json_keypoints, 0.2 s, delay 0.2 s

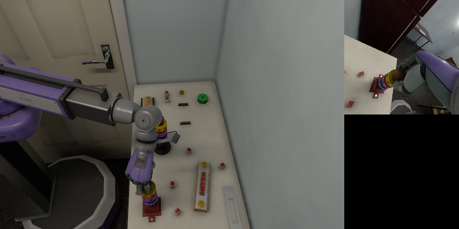R 551 -390 206, 0 1 -100, -39 -92 0, 32, tips 15 23 122, 25 69 124, 6 70 123, -8 29 66, -17 31 57. Base. Camera 590 -755 982, 8 63 -77, 99 -15 -2
{"arm": {"points": [551.8, -391.2, 326.3, 561.4, -366.7, 206.4, 541.1, -414.1, 206.2], "thumb": [14.7, 23.3, 122.2], "index": [24.9, 69.5, 123.7], "middle": [5.7, 70.2, 122.8], "ring": [-7.9, 28.6, 65.9], "little": [-16.8, 30.6, 56.7]}, "base": [0.0, 0.0, 0.000]}

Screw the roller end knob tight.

{"arm": {"points": [551.2, -390.3, 327.3, 536.2, -364.5, 207.4, 565.8, -414.9, 207.1], "thumb": [14.7, 21.2, 122.2], "index": [23.7, 74.1, 122.8], "middle": [6.7, 74.8, 122.8], "ring": [-8.9, 30.2, 76.3], "little": [-17.1, 31.4, 68.5]}}
